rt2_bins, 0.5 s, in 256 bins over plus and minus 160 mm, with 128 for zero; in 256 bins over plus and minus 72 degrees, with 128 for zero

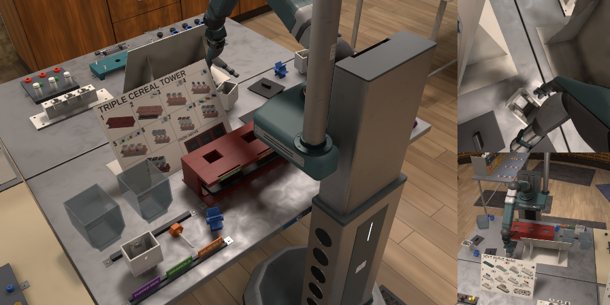R 589 -39 928, -53 -28 -80, 70 37 -60, 96, tips 15 -11 123, 21 104 125, 4 104 125. Base. Camera -560 784 1811, 61 -44 -66, -61 -79 -4

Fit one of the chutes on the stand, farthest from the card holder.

0 128 129 87 128 128 127 0 128 128 128 128 128 128 128 128 128 128 128 128
